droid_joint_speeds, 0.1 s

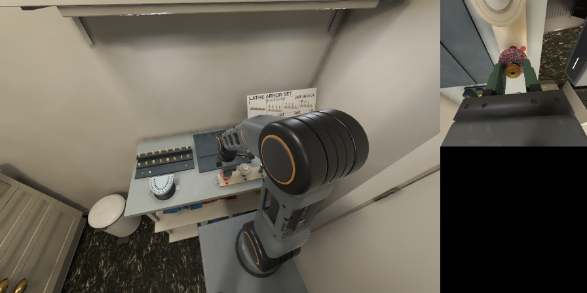R joints -6 3 135 0 42 96, 364 32 98, 0 0 -100, -100 0 0, 34. Torso joints 488. Base. Camera 16 147 664, 65 -16 -75, -24 -97 0

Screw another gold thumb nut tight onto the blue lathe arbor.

[-0.02, -0.03, 0.04, -0.03, -0.04, -1.96, 0.63, 0.000, 0.000, 0.000, 0.00]
